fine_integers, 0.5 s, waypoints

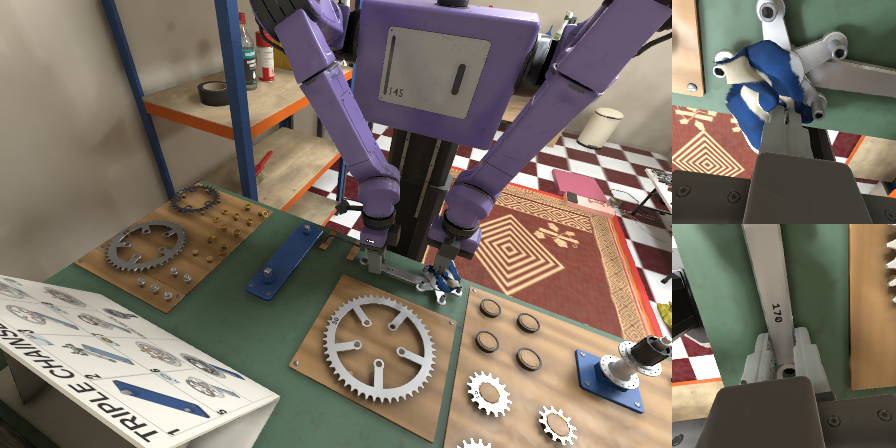R 342 11 11, -1 15 -99, 100 5 0, 21. L 294 144 31, -8 0 -100, 1 -100 0, 3. Base. Camera 840 99 546, -70 -28 -65, -43 90 8
34155,1108,1052,-20871,-21938,-1605,2111,29422,14367,3089,31382,175,-1272,278,0,0,0

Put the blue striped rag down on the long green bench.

34172,1128,1057,-20913,-21904,-1597,0,29198,14429,2972,31383,199,-1293,511,-4,-1,3
